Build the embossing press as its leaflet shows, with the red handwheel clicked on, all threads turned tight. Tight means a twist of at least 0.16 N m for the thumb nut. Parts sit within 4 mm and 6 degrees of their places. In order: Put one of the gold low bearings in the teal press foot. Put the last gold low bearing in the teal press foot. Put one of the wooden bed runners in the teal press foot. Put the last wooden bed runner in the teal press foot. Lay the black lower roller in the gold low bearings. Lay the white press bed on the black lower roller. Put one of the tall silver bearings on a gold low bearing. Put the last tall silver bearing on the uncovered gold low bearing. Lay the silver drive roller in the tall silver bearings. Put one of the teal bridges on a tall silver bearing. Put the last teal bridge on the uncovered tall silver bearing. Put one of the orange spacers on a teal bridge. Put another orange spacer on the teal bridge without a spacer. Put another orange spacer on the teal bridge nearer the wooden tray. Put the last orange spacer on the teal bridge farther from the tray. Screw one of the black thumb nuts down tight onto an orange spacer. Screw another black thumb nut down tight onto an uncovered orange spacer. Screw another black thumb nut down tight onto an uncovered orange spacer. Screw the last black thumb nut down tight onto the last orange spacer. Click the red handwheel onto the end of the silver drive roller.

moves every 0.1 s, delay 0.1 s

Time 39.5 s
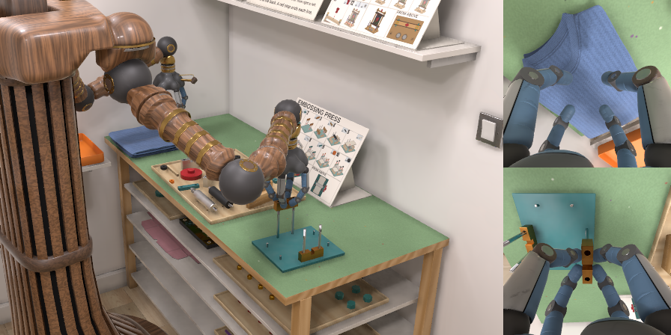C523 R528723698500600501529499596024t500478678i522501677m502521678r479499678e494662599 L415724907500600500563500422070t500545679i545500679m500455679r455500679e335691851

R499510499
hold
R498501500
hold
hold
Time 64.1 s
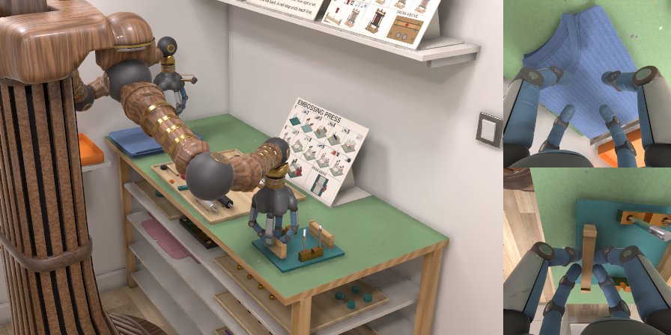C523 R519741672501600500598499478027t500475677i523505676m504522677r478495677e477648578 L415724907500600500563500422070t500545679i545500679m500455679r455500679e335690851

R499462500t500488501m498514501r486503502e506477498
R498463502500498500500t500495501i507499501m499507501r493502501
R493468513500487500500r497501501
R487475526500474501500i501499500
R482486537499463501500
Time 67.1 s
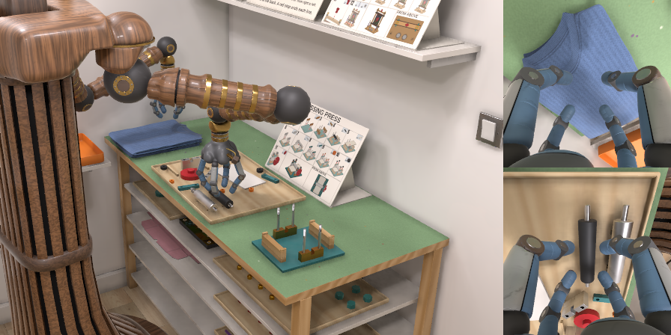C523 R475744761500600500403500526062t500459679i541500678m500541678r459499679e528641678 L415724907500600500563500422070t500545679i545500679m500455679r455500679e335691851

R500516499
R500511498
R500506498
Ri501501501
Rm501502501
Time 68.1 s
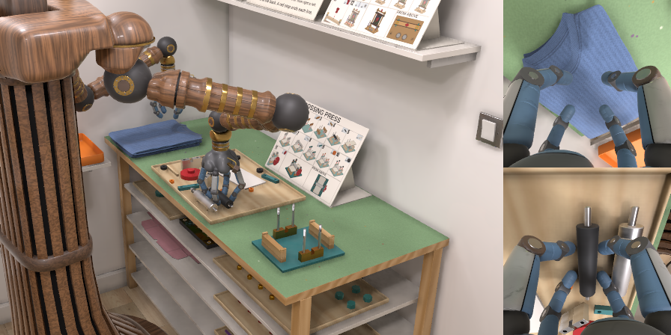C523 R475751761499600499403500526057t500462679i538499679m498538679r462500679e527645678 L415724907500600500563500422070t500545679i545500679m500455679r455500679e335691851

Rt500505500i500501500m502501500r506500500
Rt500505500r501500500
Rt500502499i495501498m501495499r505500498
Rt500505497i488501495m501488496r511500495
Rt500509495i482500492m501483493r516500492
Rt500510495r516501493
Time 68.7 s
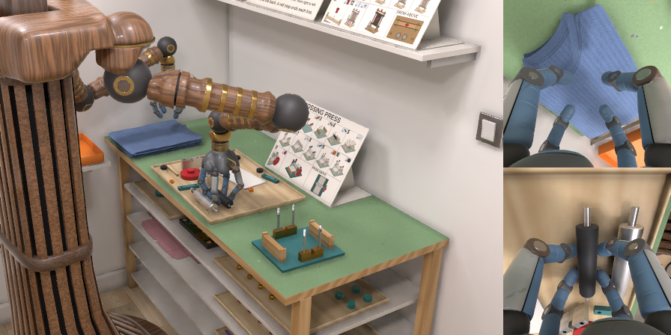C523 R475751761500600500403500526048t500467679i534499678m499534678r467499679e527645678 L415724907500600500563500422070t500545679i545500679m500455679r455500679e335691851

R499497499i486499494r514503493
R499488499m498489495
R500478499i487497494
R501470497i486496494m497488495e504480498
R502464495e505476494
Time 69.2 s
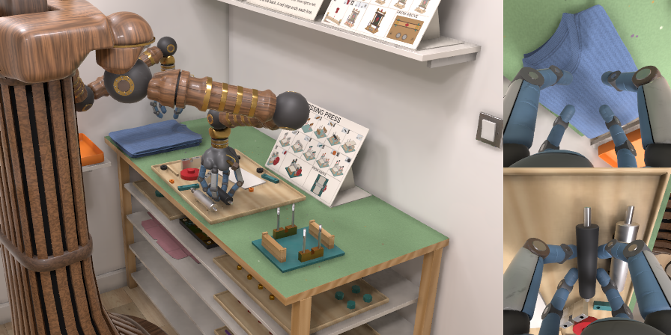C523 R475748761500600500403500526044t500468678i532501677m501532677r469499677e527643677 L415724907500600500563500422070t500545679i545500679m500455679r455500679e335691851

R509462487e505474482
R517464477i486495494m495488495r513504494e504473469
R526472466500501501500e502473453
R532480458e498475445
R535483454e493478442
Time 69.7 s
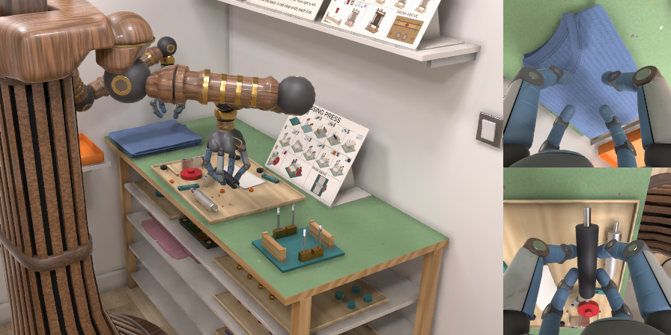C523 R482728752500600500404500526044t500468678i531501677m501532677r469499678e529628663 L415724907500600500563500422070t500545679i545500679m500455679r455500679e335691851

R535484454i487494494m495488495r513505494e490478441
R534487454500501500500e486479444 Le502498502
R535488454e482481447
R536489454i487493494m494488495r513506495e480480450
R536491453499501500500
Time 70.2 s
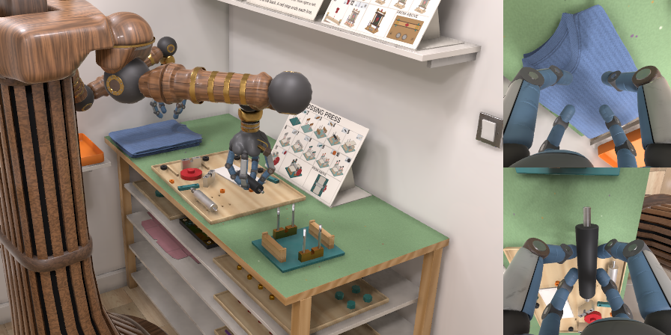C523 R502721726500600501404499527044t500468678i532501677m501532677r469499678e522616629 L415724907500600500563500422070t500545679i545500679m500455679r455500679e335691851

R535493453
R535494454i487492494m493488494r513506494
R535495454e476489466
R534497455500501499500e477490471
R528498462i487491495m492488495r513507494e482494479
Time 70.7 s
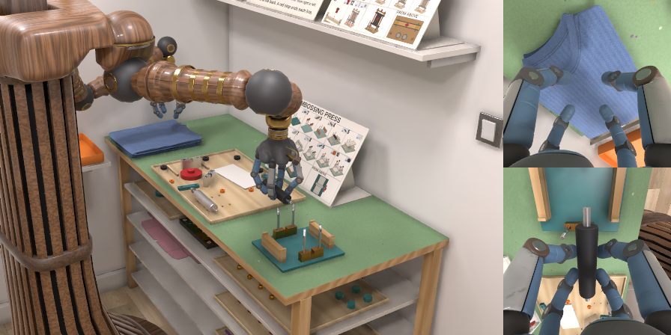C523 R523717700499600500404499528044t500468678i532500677m501532677r469499678e508608604 L415724907500600500563500422070t500545679i545500679m500455679r455500679e335690851

R522498470e488497487
R519502475e492501491
R516506478499501499500
R510514486
R505521492t501509496i487491494m491488495
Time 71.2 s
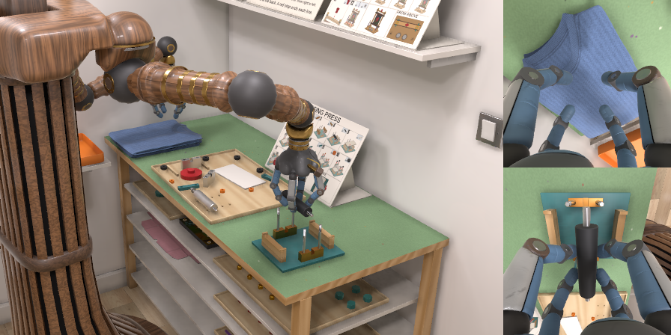C523 R536719683500600500404500529044t500468678i532500678m501532678r469499678e500607594 L415723907500600500563500422070t500545679i545500679m500455679r455500679e335690851

R501523497
R499524500
R498524500e506517506
R499524500e506516506
R499521500e505515505
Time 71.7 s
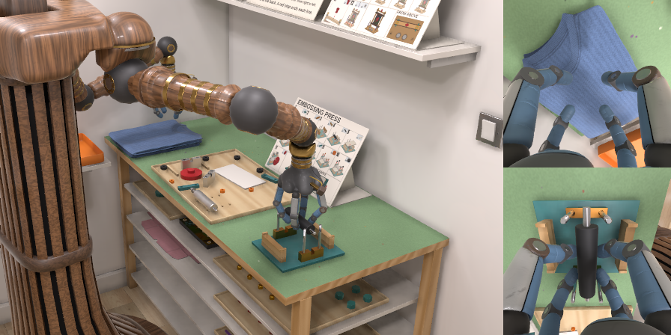C523 R538731682500600500404500529044t500468678i532500678m500532678r469499678e501616595 L415723907500600500563500422070t500545679i545500679m500455679r455500679e335691851

R499518500t501509496m491488494r513508494e504514505
R498511500e503508503
hold
hold
hold
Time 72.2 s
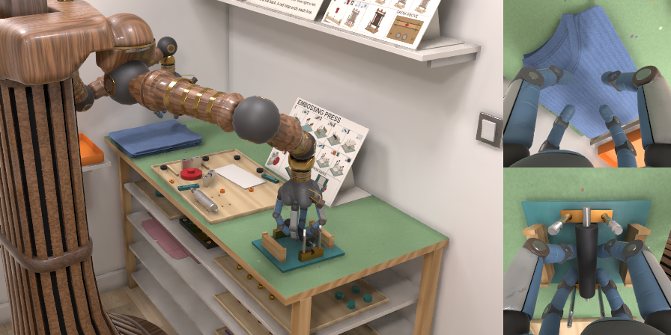C523 R537741682500600500404500530044t500468678i532500678m500532678r469499678e502622596 L415724907500600500563500422070t500545679i545500679m500455679r455500679e335691851

R499495501496500498500
R498493502492500496500
R497494504489501495500t501509496r513509494
R497497505488501495500
R498498504492501496500
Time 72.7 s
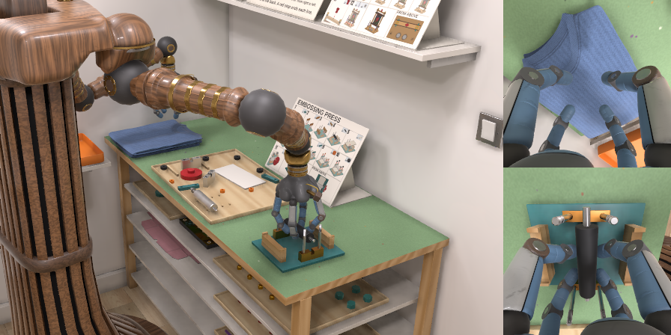C523 R537739682505599490405508530044t500468678i532500678m500532678r469499678e507619602 L415723907500600500563500422070t500545679i545500679m500455679r455500679e335691851

hold
hold
hold
R498502500
R498507501
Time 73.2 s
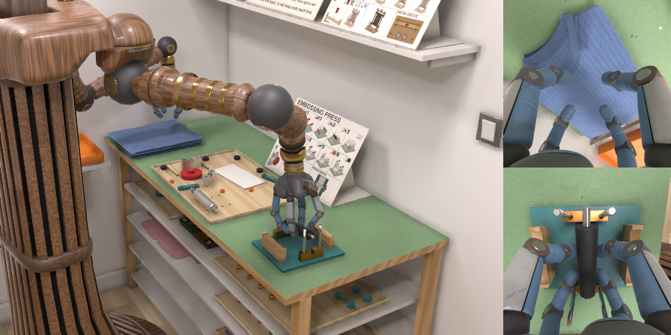C523 R537739683508598483406513530044t500468678i532500678m500532678r469500678e510618607 L415723907500600500563500422070t500545679i545500679m500455679r455500679e335691851

R499508501
R499507501
R498504500
hold
hold
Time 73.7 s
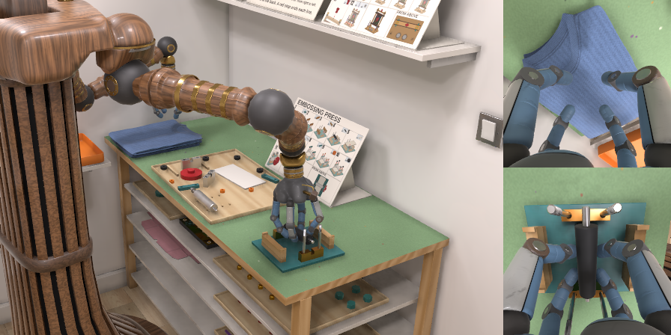C523 R537743683508598482406513530044t500467678i532500678m500531677r469499678e511621607 L415723907500600500563500422070t500545679i545500679m500455679r455500679e335691851

hold
R499502501
R499507501
R498508501
R498507501
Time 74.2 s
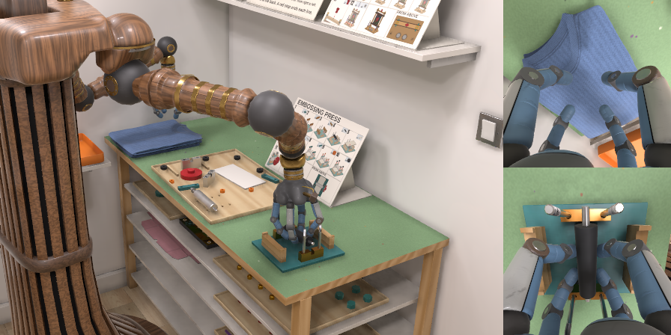C523 R537745683508598483406513530044t500467678i532499678m501531677r469499678e511622608 L415723907500600500563500422070t500545679i545500679m500455679r455500679e335691851

R498504501t501511495i486492493m490490495r512509495
Rt501511495r511509495
Rt501511495m490491496
Rt501511495i485493493
Rt501511495
R497500503t501511495
R496500504t501511495
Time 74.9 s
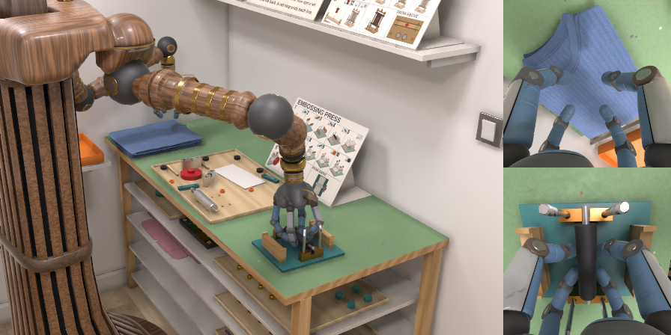C523 R537747683508598483405513530044t500467678i532499678m501530676r470499677e511624607 L415724907500600500563500422070t500545679i545500679m500455679r455500679e335691851

R498500501t501511495r510509496
R499500498t501511495i485493492
R500499501t501511495
R499499504t501511495
R497500501t501511495
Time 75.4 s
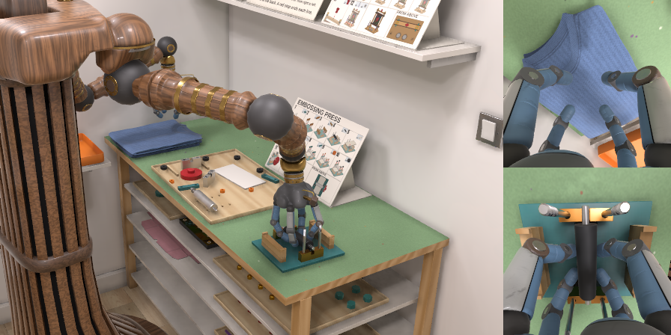C523 R537747683508598483405513530044t500467678i532498678m501530676r470499677e511624607 L415724907500600500563500422070t500545679i545500679m500455679r455500679e335691851

R496500498t501511495m490491497
R498500499t501511495
R501500501t501511495
R498499502t501511495
R494499502t501511495e504499506
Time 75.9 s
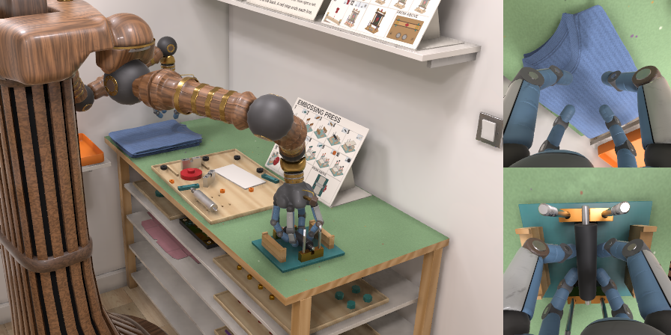C523 R537747683508598484405513530044t500467678i532499678m501531677r470499677e511624607 L415723907500600500563500422070t500545679i545500679m500455679r455500679e335691851

R496500501t501511495e504499506
R498500501t501511495
R499500502t501511495m491492497
Rt501511495
R498500501
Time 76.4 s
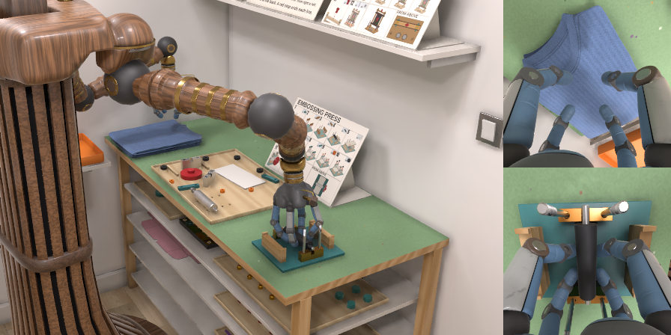C523 R537747683508598483406513530044t500467678i532498678m501530677r470499677e511624608 L415724907500600500563500422070t500545679i545500679m500455679r455500679e335691851

hold
hold
R498500501500500500500
R499501500502500501500
R499502500503500501500
R499502499503500501500
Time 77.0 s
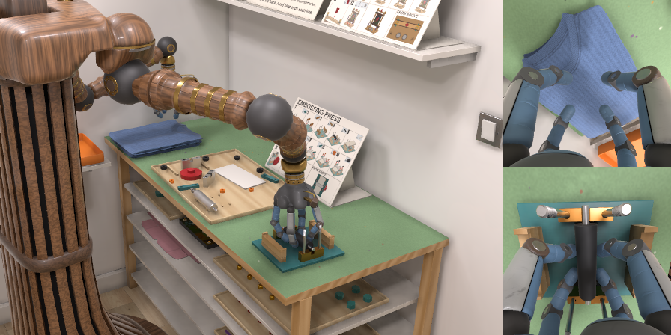C523 R537748683507599486405511530044t500467678i532498678m501530677r470499677e510624606 L415724907500600500563500422070t500545679i545500679m500455679r455500679e335691851

R499502499502500501500
R499501499502500501500t501511495
R499501499502500501500
R499501499502500501500
hold
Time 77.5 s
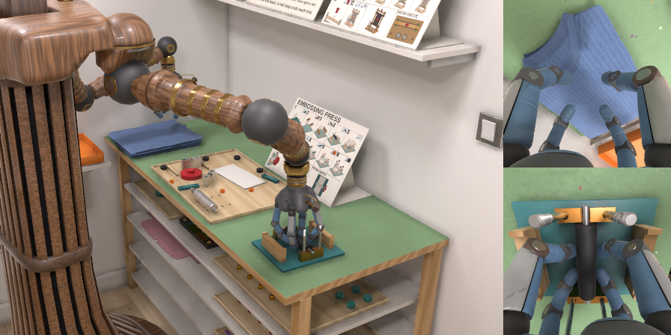C523 R537749683503600492405506531044t500467678i532499678m501530677r470499677e508625603 L415724907500600500563500422070t500545679i545500679m500455679r455500679e335691851

Rt501511495m491491496
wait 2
Rt501505498i492496497m496495498r505504498
R499498499t500501500i499500500m500499500r501500500
R499497499t500499500i501500500m500501500r499500500
R499495499t500498500i502499500m499502500r498501500
R499487499m499502500r498501500
